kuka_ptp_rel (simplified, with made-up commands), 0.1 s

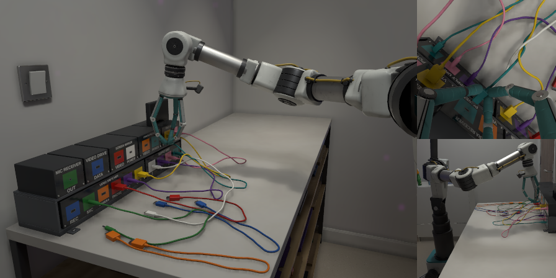R joints 91 47 -59 69 -110 104 95, 702 -344 124, 16 -3 -99, -20 98 -6, 8, tips 0 -13 199, 5 6 197, -7 7 198. Torso joints 247. Base. Camera 199 548 393, 37 -89 -25, -93 -38 -1

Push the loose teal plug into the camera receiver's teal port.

PTP_REL {A1 0.20, A2 -0.36, A3 -0.03, A4 -0.83, A5 -0.20, A6 -0.14, A7 -0.46}
GRIP(0.0)
